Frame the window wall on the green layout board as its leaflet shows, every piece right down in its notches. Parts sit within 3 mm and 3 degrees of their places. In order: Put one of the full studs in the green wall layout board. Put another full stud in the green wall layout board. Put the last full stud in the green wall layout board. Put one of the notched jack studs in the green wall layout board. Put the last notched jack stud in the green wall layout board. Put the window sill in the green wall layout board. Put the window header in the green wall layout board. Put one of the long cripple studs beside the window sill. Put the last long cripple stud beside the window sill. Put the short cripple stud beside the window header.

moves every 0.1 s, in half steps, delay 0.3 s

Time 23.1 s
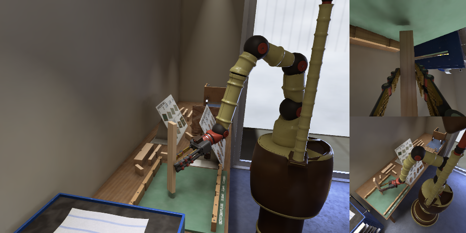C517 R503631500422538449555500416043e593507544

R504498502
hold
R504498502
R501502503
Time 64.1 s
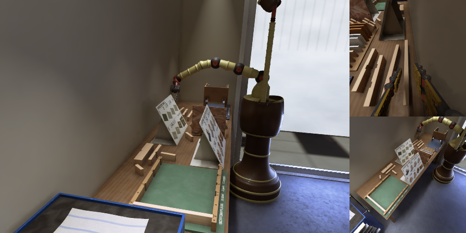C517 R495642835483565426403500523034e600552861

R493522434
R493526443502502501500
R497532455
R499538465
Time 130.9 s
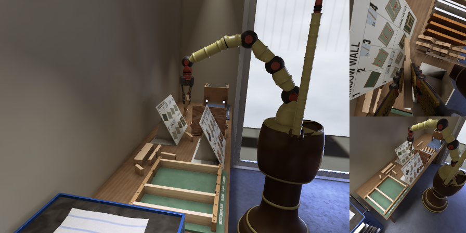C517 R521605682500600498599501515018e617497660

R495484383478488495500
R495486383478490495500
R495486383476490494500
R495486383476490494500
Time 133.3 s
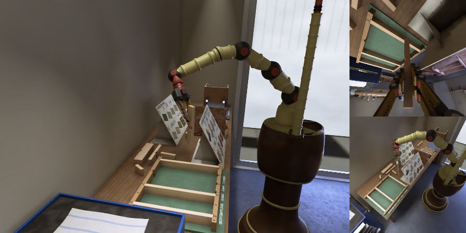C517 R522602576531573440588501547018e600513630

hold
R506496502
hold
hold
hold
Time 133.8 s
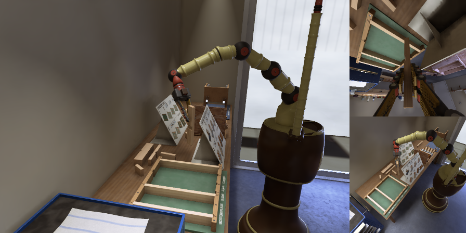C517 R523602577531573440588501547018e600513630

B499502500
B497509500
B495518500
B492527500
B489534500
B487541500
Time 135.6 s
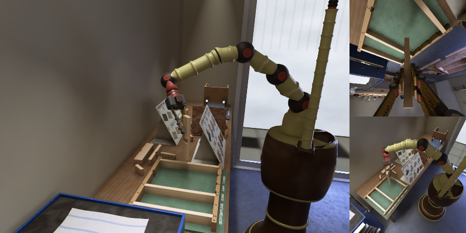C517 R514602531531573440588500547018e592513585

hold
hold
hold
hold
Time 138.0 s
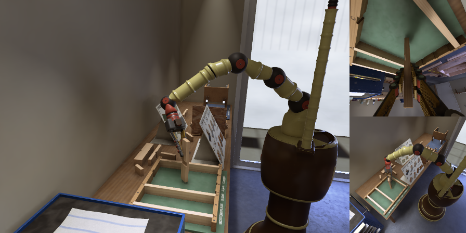C517 R514631530531573440588501547018e584527583

R504504502
R504504502
R504506502
R504496502
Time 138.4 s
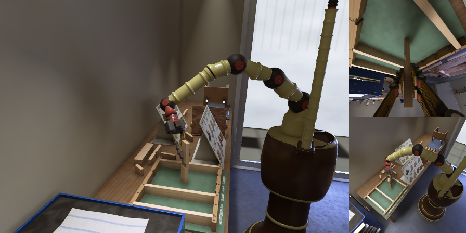C517 R514634530531573440588501547018e583528583

R503496499
hold
hold
hold
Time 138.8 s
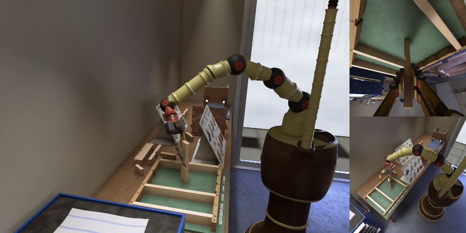C517 R514634530531573439589501546018e582529583

hold
R504496500500500500524
hold
hold
hold
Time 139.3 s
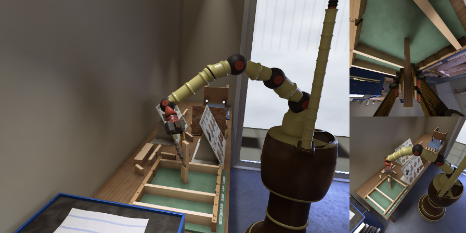C517 R514634530531573440588501547018e583529583

hold
hold
hold
hold
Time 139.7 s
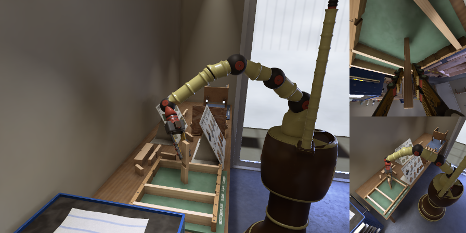C517 R514634530531573440588500547034e583529583

R504496502501500503500
R504494500510500506500
R505492498521500511500
R505490493530500517500
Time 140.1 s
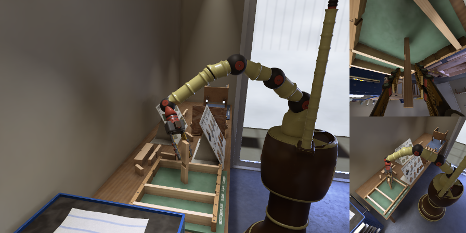C517 R514634530531573440588501547042e583529583

R507490494535500519500
R505490493537500520500
R505492493537500520500
R505494493538500518500
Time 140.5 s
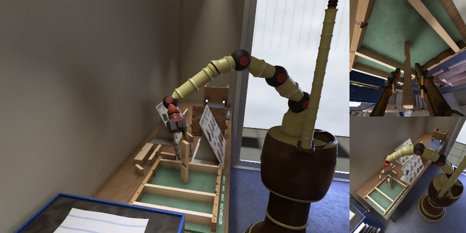C517 R514634529524584452588501547042e587523579

R505492493538500518500
R505492493537500520500
R507494494537500520500
R508494492537500520500
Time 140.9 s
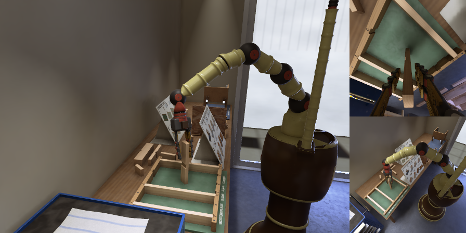C517 R515633527511597478588501547042e596513569

R506494492537500520500
R506496492540500519500
R508496492540500519500
R508498492537500520500
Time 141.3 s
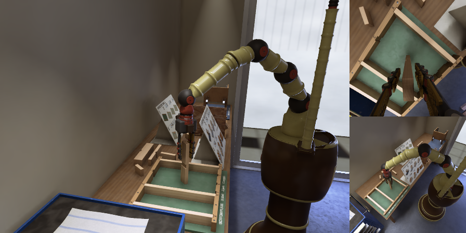C517 R516632526499600500588501547042e600510563

R508498492537500520500
R507498494537500520500
R506498492537500520500
R508500492537500520500
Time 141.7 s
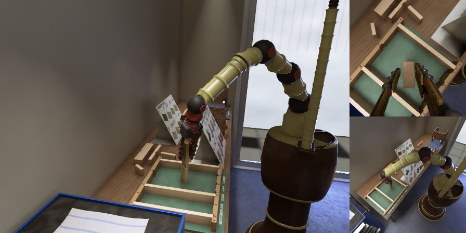C517 R517633524486596525588501547042e605511553

R508500492539500521500
R507500494539500521500
R507502494539500521500
R506502496537502520500
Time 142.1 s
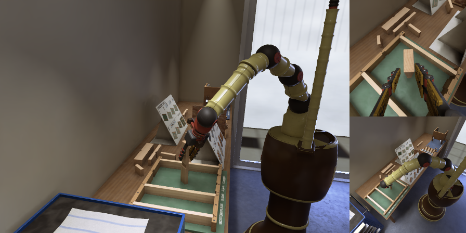C517 R518633523474584548588500547042e607515543

R507504494537502520500
R506504496537500520500
R507504494539500521500
R506504496539500521500
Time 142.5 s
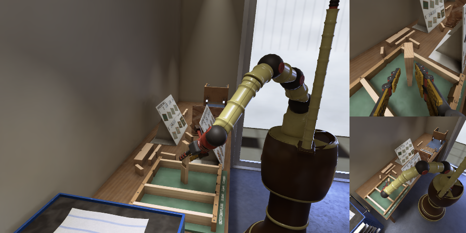C517 R518634521464564568588500547042e608525532

R508504497539500521500
R507504499537500520500
R507504499537500520500
R505504498536500517500
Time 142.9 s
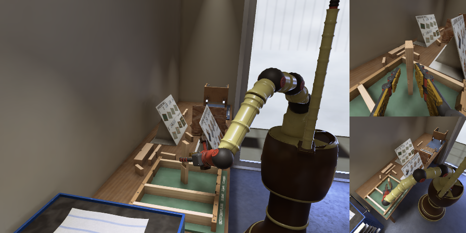C517 R519635520456536582588500547042e607543521

R507504499534500517500
R504502500527500513500
R506502502518500510500
R506498502508500506500
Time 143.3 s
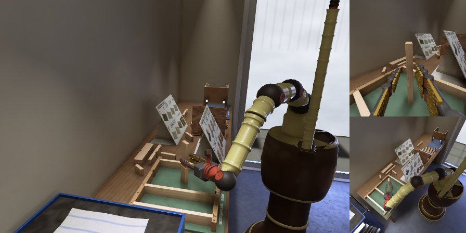C517 R519636519453513587588500547042e606555517

hold
hold
hold
hold
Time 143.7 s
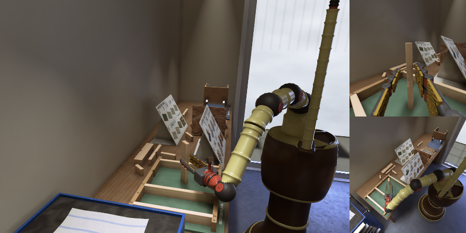C517 R520637519453501588588500547042e605564515

hold
R501496503
R500496504
hold
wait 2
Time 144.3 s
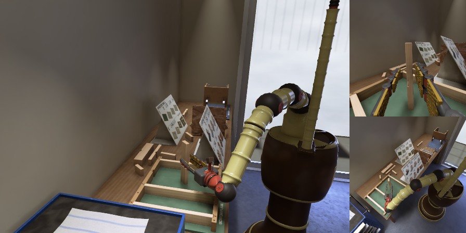C517 R520637519453500588588500547042e605564515

R504498506
R505500513501502503500
R505500515
R504498510
R502496505
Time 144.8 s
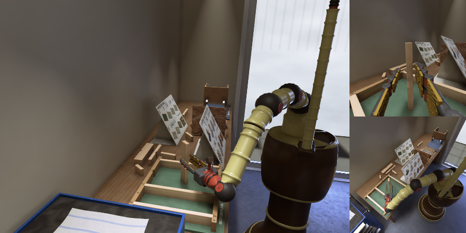C517 R520637520453500588588500547042e604564515

hold
R504496502500500500466
hold
hold
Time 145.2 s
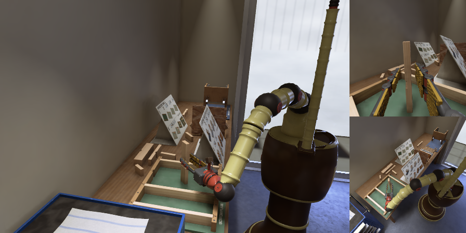C517 R520638521454499589589501546042e604565516

hold
hold
hold
hold
hold
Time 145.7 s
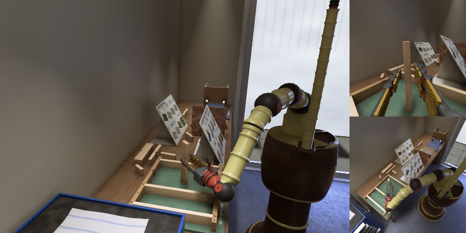C517 R520638522454499589589500546035e604564516

hold
hold
hold
hold
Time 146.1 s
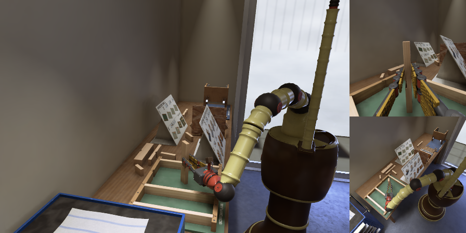C517 R520638522454499589589500546018e604565516

R502470501
R504444502
R504424502496498500500
R505426504493494497500
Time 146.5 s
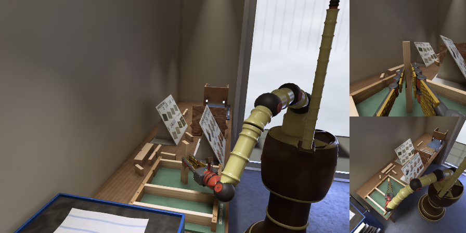C517 R520638522454499589589500546018e604564516

R503440503484488491500
R504456506478484486500
R504468510473480482500
R506472518472480479500
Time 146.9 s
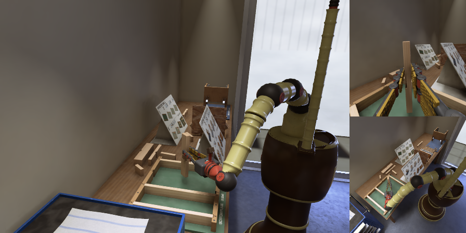C517 R520626522451502587587501549018e606552517

R507476525472480479500
R508482527472480478500
R510488528475480477500
R509494530475480477500
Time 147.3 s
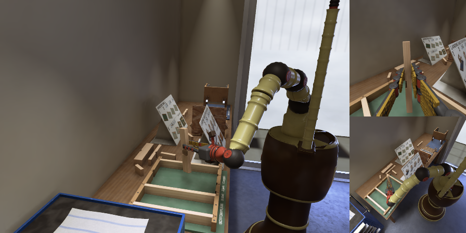C517 R520620524441522578580500560018e612530525

R509498530476480475500
R509502530477480473500
R510506528477480473500
R510510528479480474500
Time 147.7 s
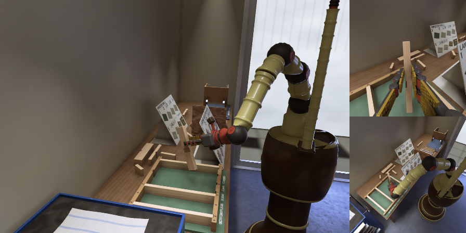C517 R521618530436547561569501572018e620508540

R510512528479482472500
R509514525480482470500
R508516523482480471500
R510520524482480471500
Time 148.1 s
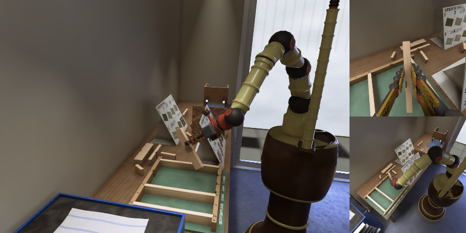C517 R522620535439565545560501580018e623500550

R510524524485478470500
R509526521486478470500
R509530521488476471500
R509534519488476471500
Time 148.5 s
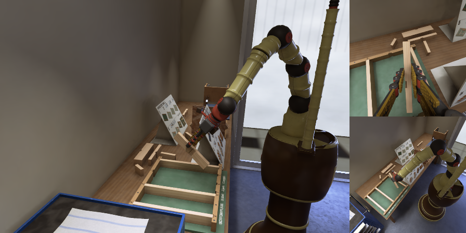C517 R523624540449581528548500588018e623494560

R508534516489474469500
R509536515491474470500
R508536512493476469500
R507534509493476469500
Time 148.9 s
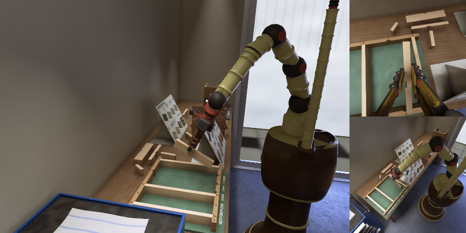C517 R524631543463592513533500594018e618493566

R507532505495478470500
R507528503496480472500
R506520502498486478500
R506512502497490486500
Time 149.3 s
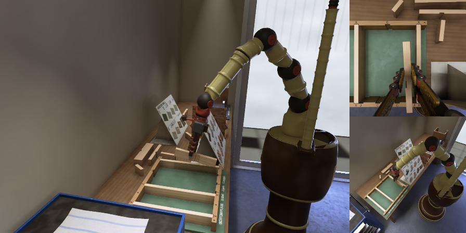C517 R525639546486599502514500599018e607500570

R504504502499494493500
hold
R504494502500500500500
hold
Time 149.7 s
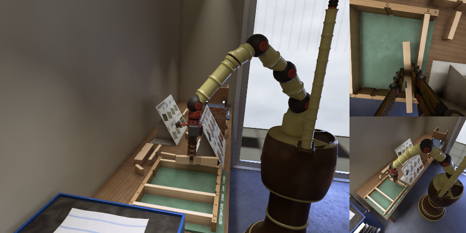C517 R525644546499600500505500600018e602504570

R502496501
R501510498
R501532498499504502500
R503554497497504503500
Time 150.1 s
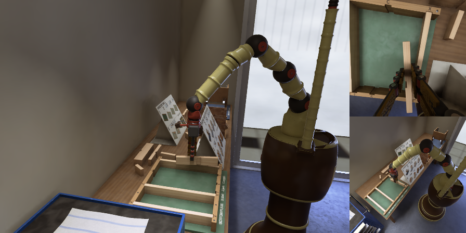C517 R526644546500600500504500600018e602505570

R504562500
R506552502
R504530506
R508512508
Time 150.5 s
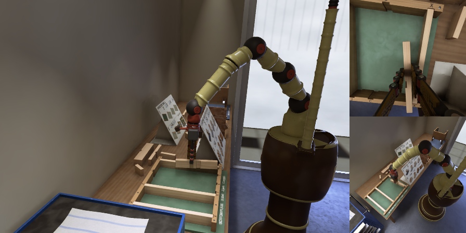C517 R525652545499600499506501600018e598510569

R513502505
R515496500
R516496498
R512498498
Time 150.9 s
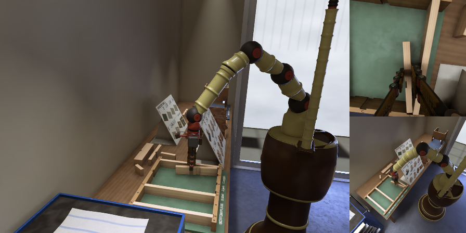C517 R526659546499600498506502600018e596512569

R505500498
R504502500
hold
hold
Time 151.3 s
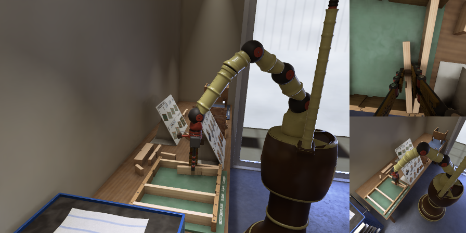C517 R528659546498600498506502600018e597512569

R504498500500500500510
R504498500500500500507
hold
hold
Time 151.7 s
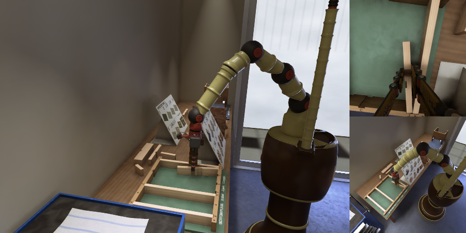C517 R528659546499600498506502600018e597512569

hold
hold
R502490501
R500480500
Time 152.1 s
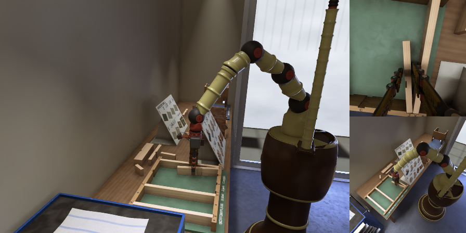C517 R528659546499600499506501600028e597512568

R500470500
R502466501
R502470490
R499480471
